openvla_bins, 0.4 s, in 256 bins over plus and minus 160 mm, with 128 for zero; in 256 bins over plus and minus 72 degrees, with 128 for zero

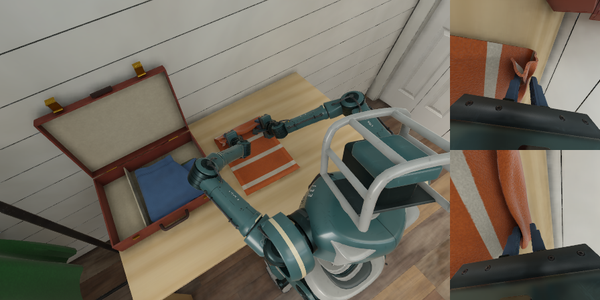R 174 -139 1227, -34 -25 91, -37 -85 -37, 21. L 10 -59 1189, -34 -26 91, -36 -85 -38, 21. Base. Camera 1006, -9 -54 -84

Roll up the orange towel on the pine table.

134 134 115 126 129 128 68 134 133 115 126 129 127 67 128 128 128
